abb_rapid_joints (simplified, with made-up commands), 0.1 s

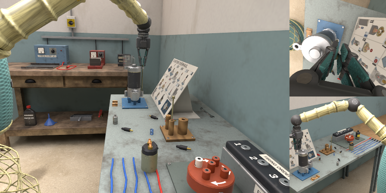R joints 128 13 45 74 -43 -74 -24, 874 -44 247, 0 1 -100, 89 -46 -1, 9. Torso joints 565. Base. Camera 242 -1065 392, 52 81 -29, 85 -53 3
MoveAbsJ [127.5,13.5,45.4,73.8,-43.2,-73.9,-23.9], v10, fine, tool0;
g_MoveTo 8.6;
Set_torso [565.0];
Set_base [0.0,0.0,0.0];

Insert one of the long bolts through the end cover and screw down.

MoveAbsJ [129.4,11.3,40.7,73.3,-39.2,-72.1,-1.5], v200, fine, tool0;
g_MoveTo 0.0;
